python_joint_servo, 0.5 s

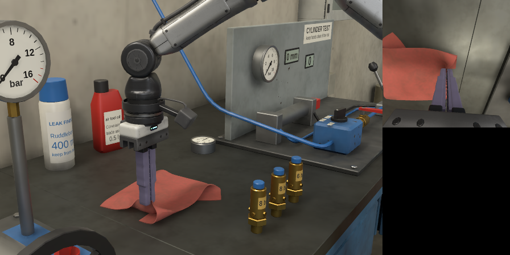R joints -30 28 19 77 0 57 28, 428 252 37, -1 0 -100, -5 100 0, 2. Camera -49 746 361, 59 -76 -28, -79 -61 0
arm.servo_j([-0.532, 0.482, 0.327, 1.339, 0.001, 0.999, 0.485])
arm.gripper.move(0.002)

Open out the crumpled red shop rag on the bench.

arm.servo_j([-0.591, 0.580, 0.302, 1.239, -0.003, 1.021, 0.452])
arm.gripper.move(0.000)
